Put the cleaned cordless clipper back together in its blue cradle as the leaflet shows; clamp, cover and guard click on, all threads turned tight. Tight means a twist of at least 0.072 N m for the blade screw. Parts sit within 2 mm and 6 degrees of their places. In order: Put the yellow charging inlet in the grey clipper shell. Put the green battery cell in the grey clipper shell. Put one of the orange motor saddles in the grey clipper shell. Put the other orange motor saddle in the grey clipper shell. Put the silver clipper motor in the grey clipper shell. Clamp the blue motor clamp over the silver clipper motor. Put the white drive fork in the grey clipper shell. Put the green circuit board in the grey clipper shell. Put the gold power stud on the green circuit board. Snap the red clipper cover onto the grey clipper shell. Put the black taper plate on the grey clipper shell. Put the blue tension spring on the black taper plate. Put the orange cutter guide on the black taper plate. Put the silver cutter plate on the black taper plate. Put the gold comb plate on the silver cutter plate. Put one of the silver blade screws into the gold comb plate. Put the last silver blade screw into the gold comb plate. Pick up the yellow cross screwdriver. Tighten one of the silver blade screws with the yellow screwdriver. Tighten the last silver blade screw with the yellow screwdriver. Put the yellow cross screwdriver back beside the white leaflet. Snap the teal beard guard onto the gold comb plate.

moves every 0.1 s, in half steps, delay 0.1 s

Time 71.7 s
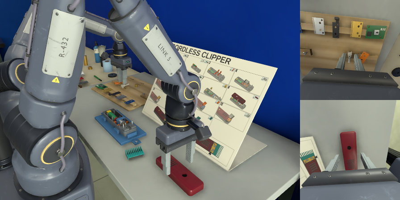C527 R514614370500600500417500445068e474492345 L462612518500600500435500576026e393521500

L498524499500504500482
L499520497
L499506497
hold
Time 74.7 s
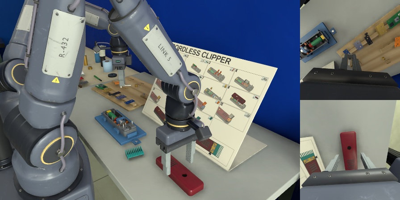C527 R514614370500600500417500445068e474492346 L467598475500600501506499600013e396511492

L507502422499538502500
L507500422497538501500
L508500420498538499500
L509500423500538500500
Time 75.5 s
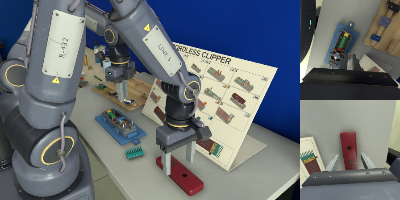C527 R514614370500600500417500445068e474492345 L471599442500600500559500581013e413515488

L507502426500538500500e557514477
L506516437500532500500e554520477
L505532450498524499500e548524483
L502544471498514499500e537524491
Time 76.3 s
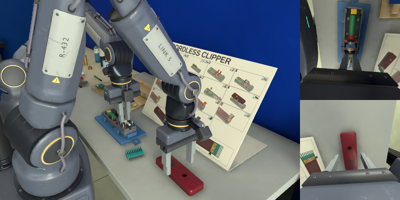C527 R514614370500600500417500445068e474492346 L474609423500600500582500557013e431522483

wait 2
L497500501
hold
L497502501
hold
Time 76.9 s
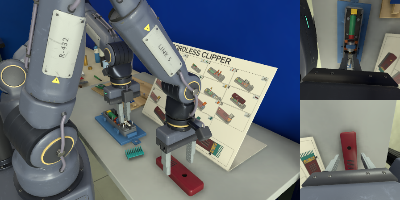C527 R514614370500600500417500445068e474492345 L473609423500600500582500557013e431522483

L498504499
L498504499
L497506501
L497508501
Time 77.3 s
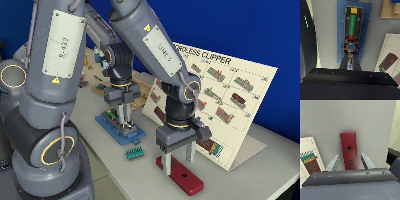C527 R514614370500600500417500445068e474492345 L474610423500600500582500557013e432523483

L497508501
L498508499
hold
hold
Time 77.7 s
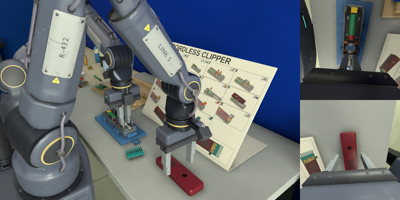C527 R514614370500600500417500445068e474492345 L474612423500600500582500557013e432523483

hold
L497498501501500498510
L497498501501500498507
hold
L498500499
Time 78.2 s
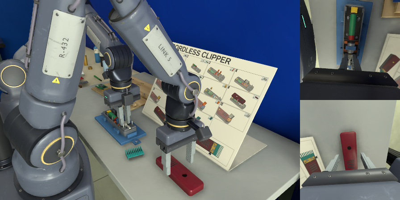C527 R514614370500600500417500445068e474492345 L473612423500600500582500557013e432523483

hold
hold
L497480501
L496448503
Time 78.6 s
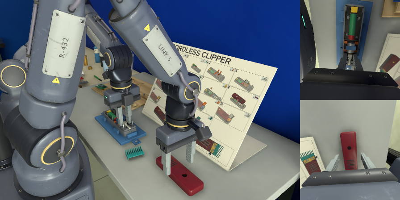C527 R514614370500600500417500445068e474492345 L474612423500600500582500557020e432523483

L489436524
L475446557500496500500e432478531
L462468584501494503506
L457488597
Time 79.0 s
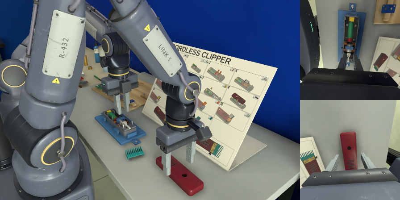C527 R514614370500600500417500445068e474492345 L471601429501600500582499558020e423518486

L456498604500496500500
L455502605500494500500e402494532
L457502602500494500500e408498524
L455502605e409496515
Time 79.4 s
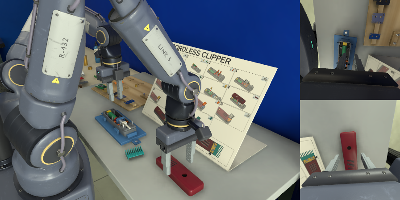C527 R514614370500600500417500445068e474492345 L463600450500600500580500561026e403515493

L456500604500496500500e415494508
L454502603502494501500e421496502
L456502604502494501500e430498498
L456502604502494501500e436500496
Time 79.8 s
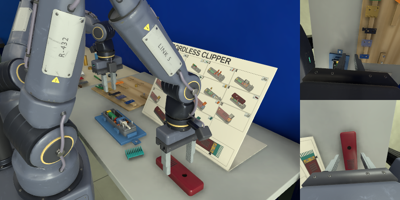C527 R514614370500600500417500445068e474492346 L454601472500600500577500563026e384514496

L457500602e445502497
L456500604500496500500e451506498
L456500604500494500500e457508499
L456502604503494499500e464512503
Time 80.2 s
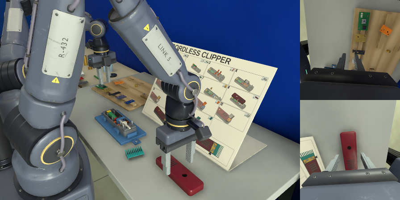C527 R514614370500600500417500445068e474492346 L445601494500600499575500566026e372515495

L459510598503494499500e472520509
L462524589
L473536565502496501500
L485544531502498501500
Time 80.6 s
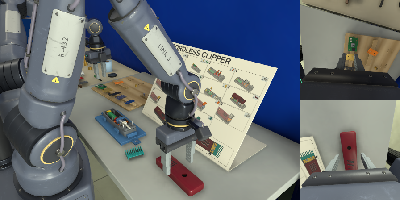C527 R514614370500600500417500445068e474492346 L437603515500600500573500569026e365519496

L497536505
hold
L499502497
L499498497
